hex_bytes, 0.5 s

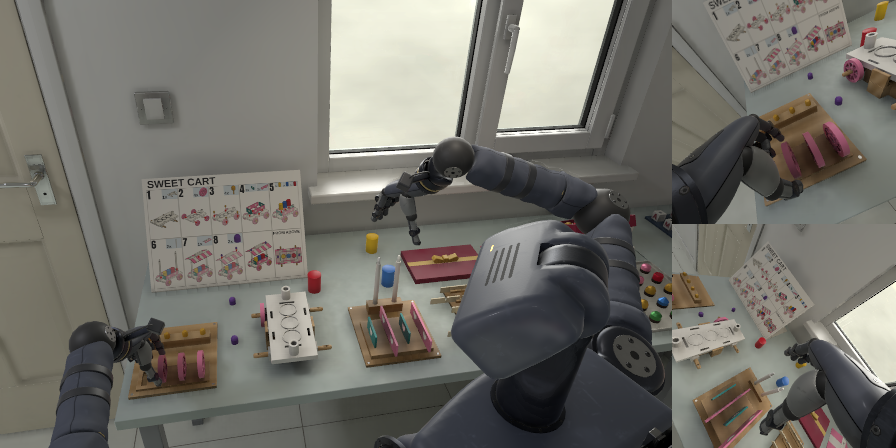R 139 556 885, 0 100 0, -64 0 77, 96, tips 15 -12 123, 21 106 124, 4 106 125, -13 107 122, -28 104 102. L -357 819 736, 28 96 6, 19 0 -98, 45, tips 15 -6 124, 15 -88 126, 6 -44 74, -10 -40 66, -21 -40 59. Base. Camera 868, 1 53 85, 100 -2 0

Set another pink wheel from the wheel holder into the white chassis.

8008008008008008000008008008008008008008008008008008008008008008008097FC83D8048007F39707F47BE800801826800800800800800800800800800800800800800
